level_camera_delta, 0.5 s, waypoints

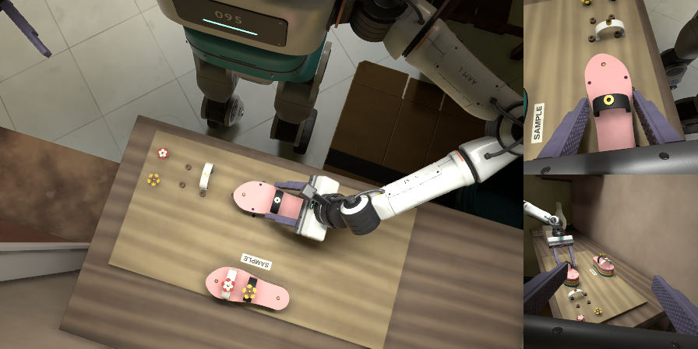R -469 735 313, 65 17 -74, -76 10 -65, 128. L 27 983 98, -58 79 18, 30 1 95, 66. Base. Camera 1072, -1 99 16, 100 1 0

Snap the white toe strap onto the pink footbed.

R500500500 L500493500500500500500
